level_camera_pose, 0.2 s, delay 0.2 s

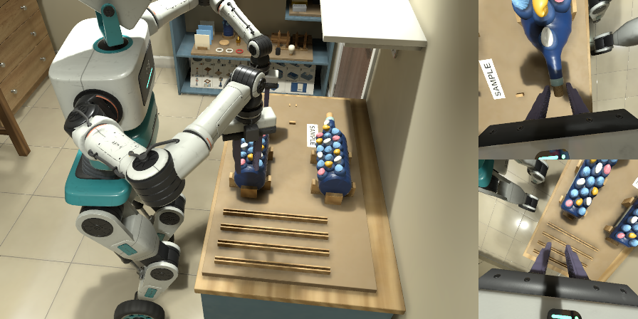R 19 744 748, 0 100 0, 97 0 24, 36. L 68 906 1195, 0 100 -1, -99 0 11, 42. Base. Camera 988, 0 69 72, 100 0 0
R505686437500600500597500524036 L517726549500600499401500511042 B500500500

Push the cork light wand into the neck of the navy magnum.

L517717549
